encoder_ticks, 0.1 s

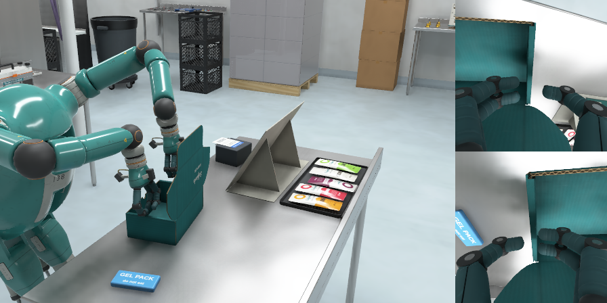R joints 103 60 -78 110 81 -84 -12, 505 -145 102, 22 -6 -97, 7 100 -5, 18, tips 0 -18 130, 12 18 131, -12 17 130. L joints 135 49 -116 101 106 -58 -23, 520 98 120, 18 3 -98, 6 100 5, 30, tips 0 24 129, 12 -23 131, -12 -23 130. Torso joints 438. Base. Camera 1009 -1302 797, -21 90 -37, 97 23 1
3219,2728,1161,3304,2971,1094,1912,18,0,-18,130,12,18,131,-12,17,130,3579,2608,725,3201,3251,1385,1783,30,0,24,129,12,-23,131,-12,-23,130,438,0,0,2048

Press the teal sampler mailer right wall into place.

3179,2724,1135,3347,2856,1134,1974,16,0,-17,130,12,13,131,-12,12,130,3578,2608,725,3201,3251,1385,1783,30,0,24,130,12,-24,131,-12,-23,130,438,0,0,2048
